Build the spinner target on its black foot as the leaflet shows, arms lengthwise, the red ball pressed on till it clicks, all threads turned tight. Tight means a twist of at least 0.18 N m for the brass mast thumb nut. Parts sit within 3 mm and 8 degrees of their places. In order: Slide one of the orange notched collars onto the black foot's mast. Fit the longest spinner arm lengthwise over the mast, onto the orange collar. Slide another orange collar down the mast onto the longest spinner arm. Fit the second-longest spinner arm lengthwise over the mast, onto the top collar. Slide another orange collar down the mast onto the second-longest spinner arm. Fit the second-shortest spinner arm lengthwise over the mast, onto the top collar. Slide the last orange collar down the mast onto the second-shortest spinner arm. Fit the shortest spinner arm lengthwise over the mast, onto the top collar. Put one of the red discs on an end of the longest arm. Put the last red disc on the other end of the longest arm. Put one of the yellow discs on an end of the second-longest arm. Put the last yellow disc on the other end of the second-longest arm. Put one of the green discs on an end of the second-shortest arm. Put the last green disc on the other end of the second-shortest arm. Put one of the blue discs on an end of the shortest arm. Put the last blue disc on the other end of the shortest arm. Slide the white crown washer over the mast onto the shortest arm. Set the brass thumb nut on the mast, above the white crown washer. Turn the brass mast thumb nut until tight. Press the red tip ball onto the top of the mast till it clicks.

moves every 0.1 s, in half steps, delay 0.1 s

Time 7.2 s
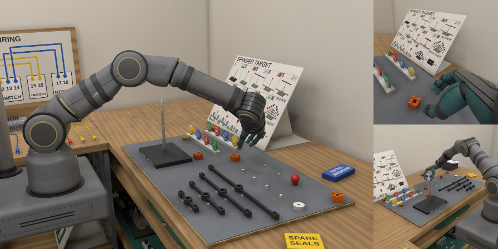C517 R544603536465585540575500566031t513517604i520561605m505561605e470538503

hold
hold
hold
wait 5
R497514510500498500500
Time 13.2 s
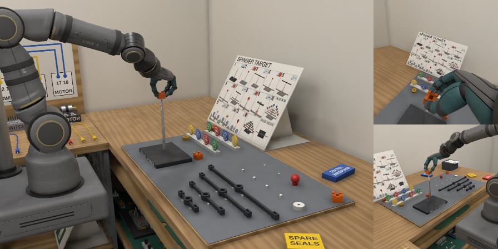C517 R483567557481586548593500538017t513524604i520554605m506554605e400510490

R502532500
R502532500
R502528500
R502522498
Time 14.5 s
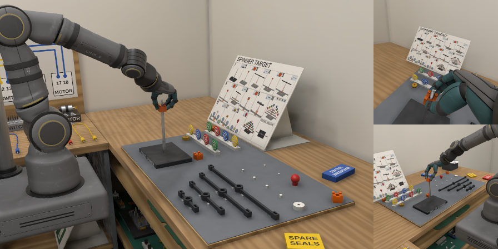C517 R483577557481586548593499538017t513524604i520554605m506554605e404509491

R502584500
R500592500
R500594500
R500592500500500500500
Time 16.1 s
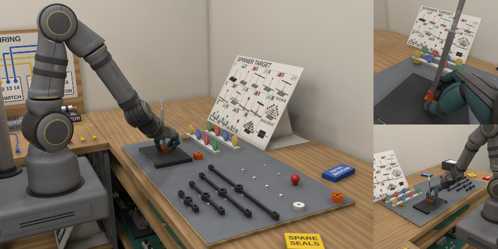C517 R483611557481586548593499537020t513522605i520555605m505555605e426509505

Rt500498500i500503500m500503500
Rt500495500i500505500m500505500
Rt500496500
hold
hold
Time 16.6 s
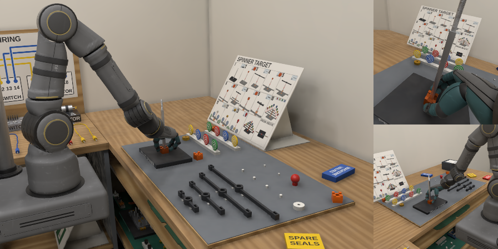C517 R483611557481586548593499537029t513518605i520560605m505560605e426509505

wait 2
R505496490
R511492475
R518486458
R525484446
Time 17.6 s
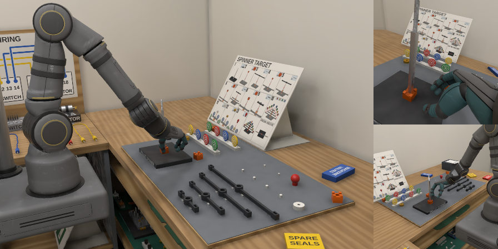C517 R490608544481586547593499538031t512517605i520561605m505561605e426509502

R574490403492498497500
R576490403492498497500
R578490403492500497500e557520514
R578490405492500497500
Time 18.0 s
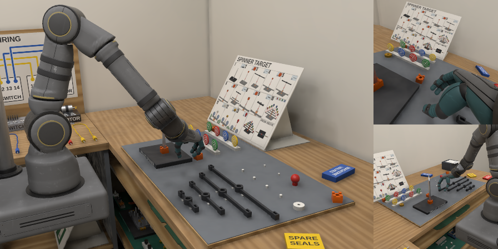C517 R503606527482588543592500539031t512517605i520561605m505561605e433511503

R578490405492500497500
R576490405492500497500
R576490403492500497500
R576490405492500497500
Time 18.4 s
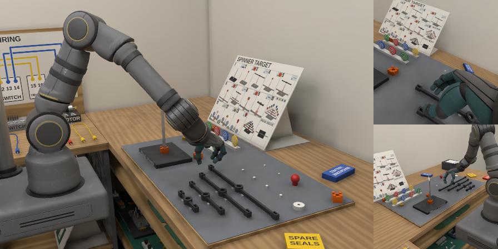C517 R517604509483590539592500539031t512517605i520561605m505561605e445516504

R573490407492500495500
R571492411494500495500
R560500425494500497500
R543510448496500498500
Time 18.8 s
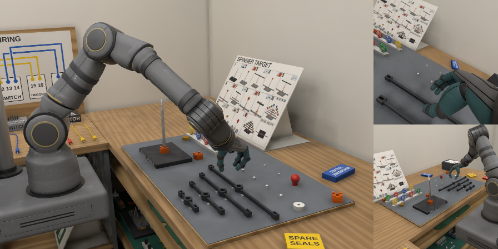C517 R530602492485592535592500540031t512517605i520561605m505561605e457524501

R523514470
hold
hold
hold
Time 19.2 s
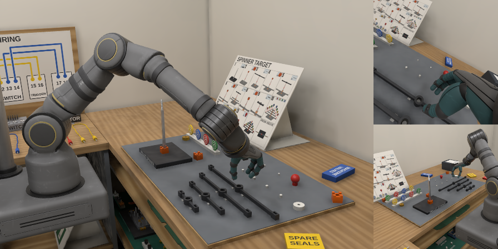C517 R536604484485593533592500540031t512517605i520561605m505561605e462529497

R501512508t500502500i500499500
R498528516t500501500m500499500
R498540522t500501500e509508515
R496542522
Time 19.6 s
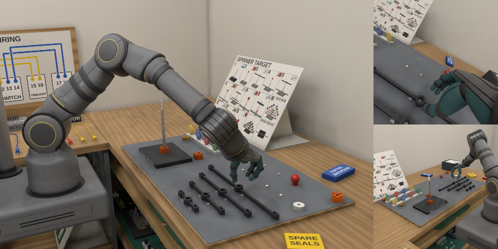C517 R536607486486593534592500540029t513518605i520560605m505561605e463529497

R494538520
R494532516
R497518510
hold
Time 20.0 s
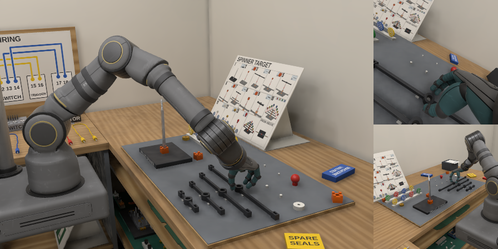C517 R535614489486593533592500540029t513519605i520560605m505560605e464531499

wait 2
Rt500503500i500497500m500497500
Rt500505500i500495500m500495500
R500500500t500505500i500494500m500495500
Rt500505500i500494500m500495500
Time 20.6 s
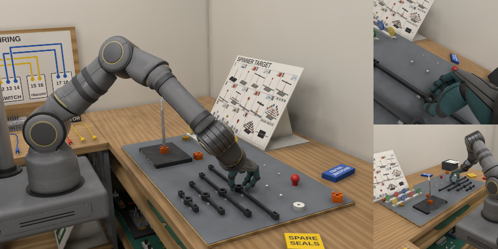C517 R535614490486593533592500540024t513521605i520557605m505558605e464531500

Rt500505500i500494500m500495500
Rt500499500i500498500m500495500
Rt500502499i499498499m500499499
Rt501509497i499495498m500497498
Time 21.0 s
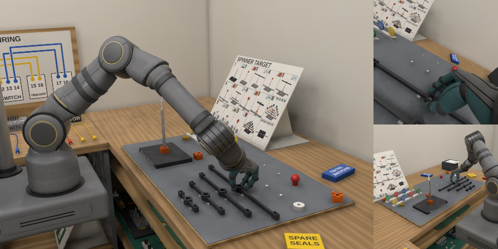C517 R535614490486593533592500540018t513522605i521553606m505552606e464531500

Rt502517495i499493497m500495497
Rt501515496i499493498m500495498
R500496500
R500480500
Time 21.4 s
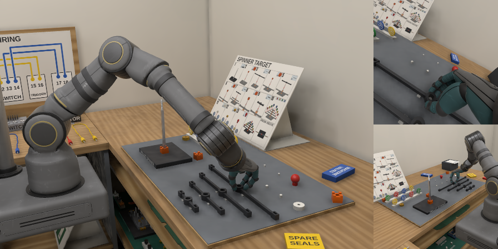C517 R535614490486593533592500540015t512525604i521553605m506552605e464531500

R500460502t502512497
R493440511
R482428524500500498500
R461424546503500492500t502513496i498492497
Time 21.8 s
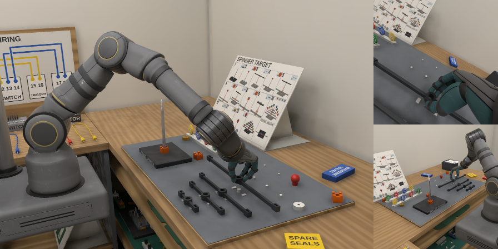C517 R534607491486593533592500540015t512525604i521553606m506552605e462528500

R447424567505500486500t502515495i498491497m499494498
R436426578508500481500t502517495i498490497
R434428580510500479500t502517494m500493497
R434428582510500479500
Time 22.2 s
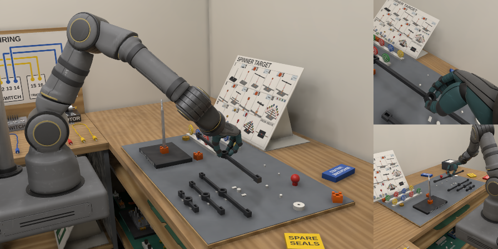C517 R525593503495593536591490539014t512525604i520553606m505552605e446516502

R434428582510498481500
R436428582507498487500
R436428582
R438428582500500504500
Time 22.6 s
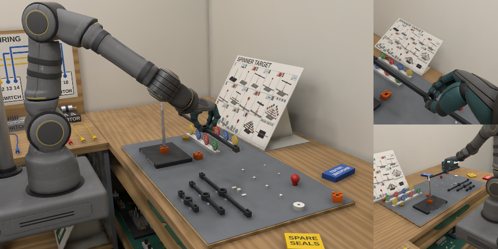C517 R513580518505591541590477538014t512525604i520553606m506552605e423508497

R440428582495500512500
R441430585492500519500
R441434587490500523500
R437444590489500525500
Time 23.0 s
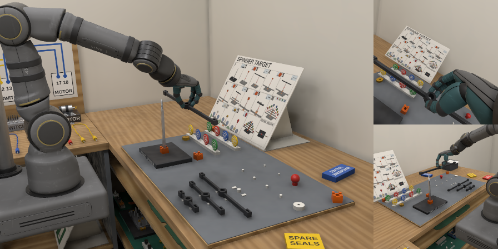C517 R501567534498592538591485539014t512526604i520553606m506552605e406508490

R435454592492500523500
R433476590494500518500
R437500584
R452520564
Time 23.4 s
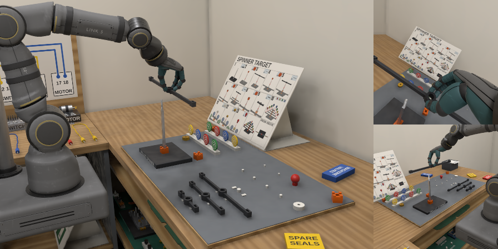C517 R489560550487593533592499540014t512526604i520553606m506552605e401509492

R472528539
R488522517
R497510506
hold
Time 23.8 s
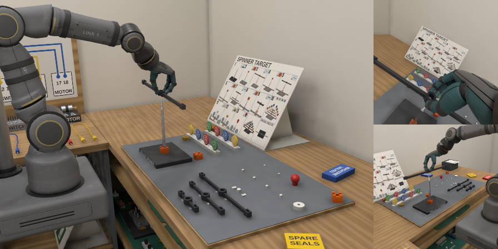C517 R483565557486593533592500540014t512526604i520553606m506552605e399509492

hold
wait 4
R504500500
hold
hold
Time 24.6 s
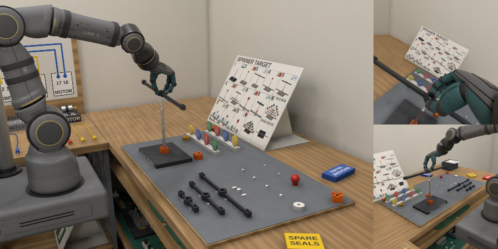C517 R483565557486593533592500540014t512526604i520553606m506552605e399509492

hold
R500502498496502498500t503516495i498489496m499493497
R500506498495504493500
R498508498493504491500
R498510500491504491500
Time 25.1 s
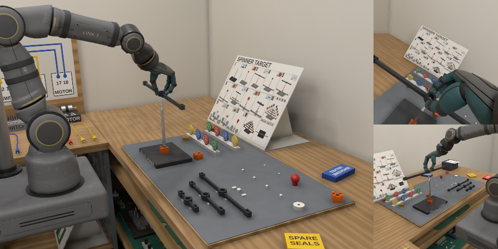C517 R484565557488594532592499539014t513525604i520553606m505552605e399509492

R500512498
R502514500
R502518500
R502524500
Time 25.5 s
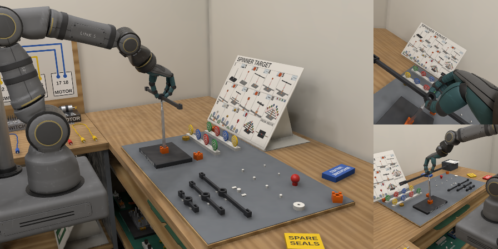C517 R483567557492596528593497537014t513525604i520553605m505551605e397510493

R500530498500500500500
R502532498
R502528498
R502522500
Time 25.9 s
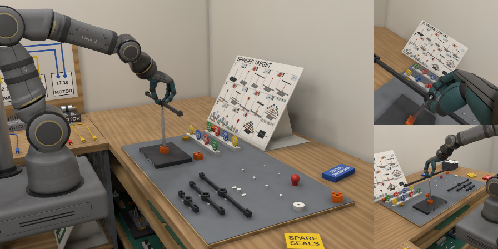C517 R483573557492596528593497537014t513525604i520553605m505551605e399509493

R502518500
R500520500
R502532498
R502546498
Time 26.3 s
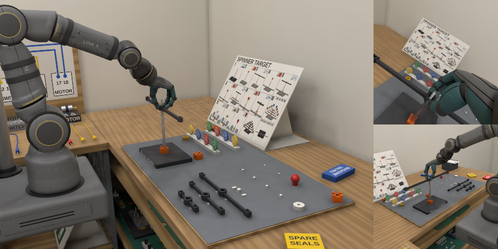C517 R483577557492596528593497537014t513525604i520553605m505551605e400509493

R502564500
R502574500
R502578500
R500576500
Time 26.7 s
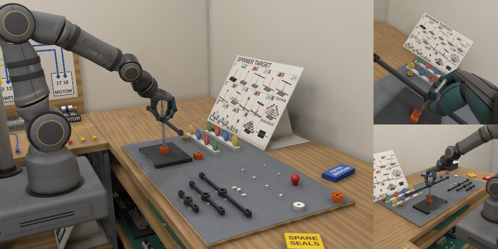C517 R483587557492596528593497537014t513525604i520552605m505551605e405508494

R500558500
R502538500t501512497i499492498m500497499
R502522498
R502516500502500500500
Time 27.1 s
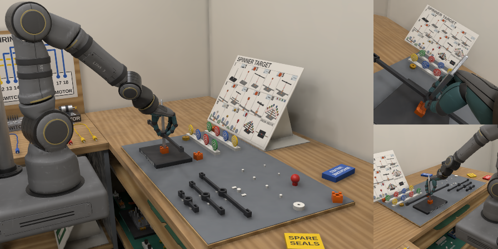C517 R483598557492596528593497537015t513525604i520552605m505551605e413507496

R502516500i498492497
R504512500502500498500
R504512500e526504478
R502516498e537506471
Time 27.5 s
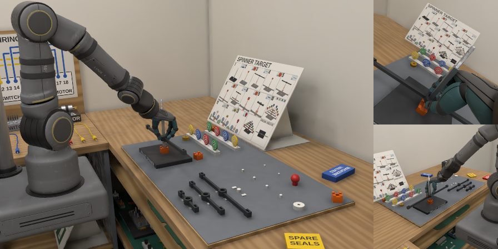C517 R483601557492596528593497537015t512524604i520552605m505551605e417507495

R500524498500500500500t503515496e545510470
R500528498498500502500t502513497e549510473
R500522500e538510484
Re521506494
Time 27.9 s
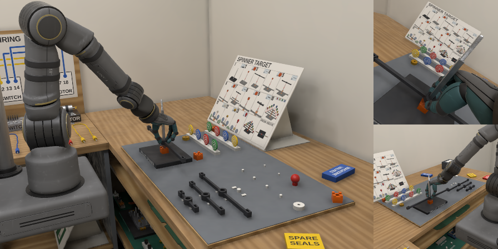C517 R483605557493596528593496537015t512525605i520552605m505551605e424509489

R502504500t502512496
hold
hold
Rt502510497i499493498m500497499
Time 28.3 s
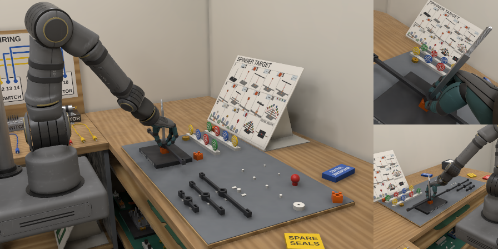C517 R483607557492596528593497537015t512525604i520553605m505551605e427509488

Rt501504499i500497499m500499499
Rt500499500i500501500m500501500
hold
Rt500499500i499502500m500502500
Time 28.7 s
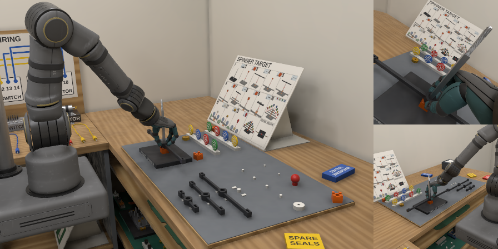C517 R483607557492596528593497537016t513523604i521553605m505552605e427509488

Rt500498500i500502500m500503500
Rt500496500i500505500m500505500
Rt500494500i500506500m500507500
Rt500496500
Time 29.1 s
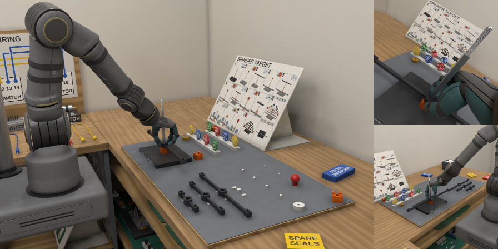C517 R483607557492596528593497537022t512521604i520556606m505555605e427509488

hold
hold
hold
hold
R505490488
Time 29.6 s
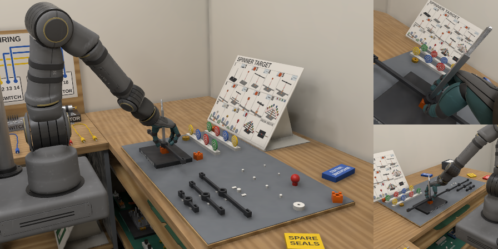C517 R483607557492596528593497537031t512517604i520561606m505561605e427509488

R510480477
R517474468500496500500
R523472468500484502500
R529476473498472502500
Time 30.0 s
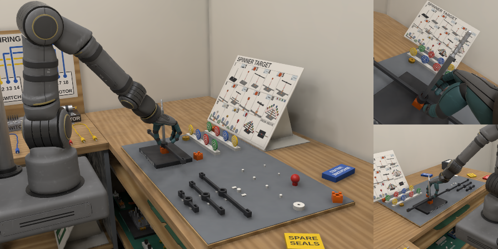C517 R485603553492596528592496539031t512517604i520561606m505561605e422508490

R532480481496464502500
R533486491492460501500
R530490499488460499500
R530492503486460499500
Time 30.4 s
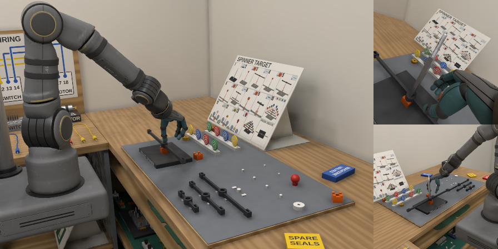C517 R490600550485596522581499559031t512517604i520561606m505561605e421508495

R528492505484460498500
R528494505484460500500e525514571
R528496505482460500500
R528496505484460502500
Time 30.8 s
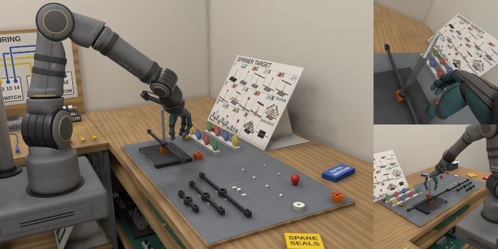C517 R495598551482598508563505577031t512517604i520561606m505561605e424509509

R527496507485460505500
R528498505489460507500
R528500505493460509500
R528502503499458510500
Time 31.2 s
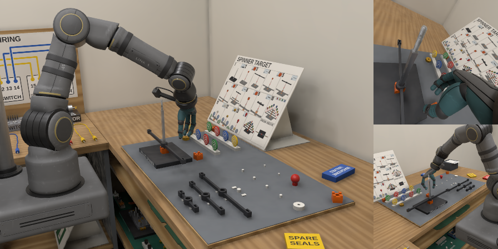C517 R500598551479598494541514590031t512517604i520561606m505561605e431514520

R528502503503458512500
R530502503507460513500
R528504503509460513500
R528504501511460513500
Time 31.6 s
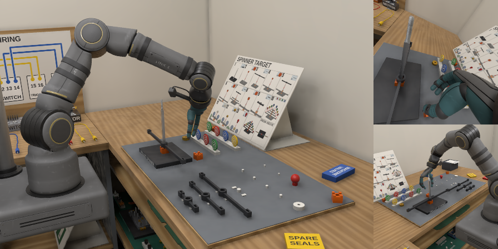C517 R505598552474596490515515598031t512517604i520561606m505561605e442521526

R526506501513460513500
R526506501513462513500
R526508501513462511500
R528508503511460509500
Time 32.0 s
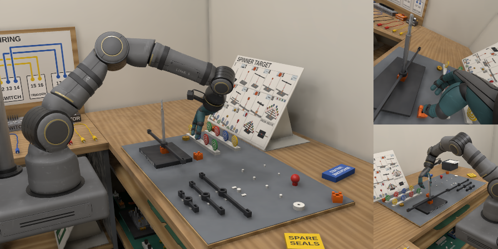C517 R510599552469594490489507599031t512517604i520561606m505561605e454530527

R528508503509458507500
R526510503507460507500
R524512502504460504500
R522514502502466502500
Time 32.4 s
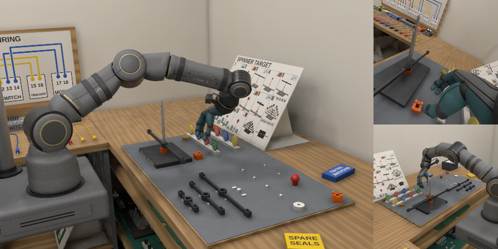C517 R514601553467594486463501593031t512517604i520561606m505561605e465542526

R516518502502474502500
R510516501502486502500
R504510500500494500500
hold
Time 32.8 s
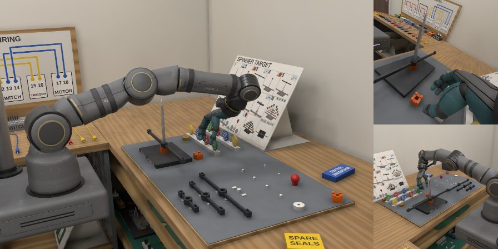C517 R517604553469593482450500586031t512517604i520561606m505561605e471554524

hold
hold
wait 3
R498498498
hold
